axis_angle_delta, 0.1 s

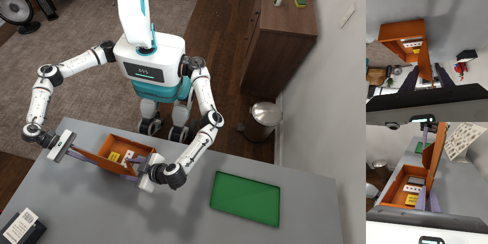R 598 -64 138, 2 82 -57, 100 -2 0, 8. L 599 104 182, -2 -82 -57, 100 -2 0, 55. Base. Camera 731 399 934, -46 -17 -87, -29 96 -3

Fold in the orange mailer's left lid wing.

right position: -0.1 0.1 0.0; rotation: 0.10 -0.03 0.99 0.3; gripper: 0.0
left position: 0.1 0.0 -0.1; rotation: -0.39 -0.19 0.90 0.4; gripper: 5.4
base: 0.0 0.0 0.0
